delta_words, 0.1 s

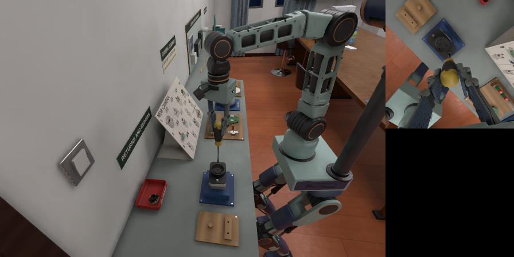R 61 435 559, 1 100 -1, -82 1 57, 31. Base. Camera 731, -4 61 79, 100 7 0

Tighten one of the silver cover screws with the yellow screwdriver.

R left 1 down 2 tipaway 0 close 31 B500500500
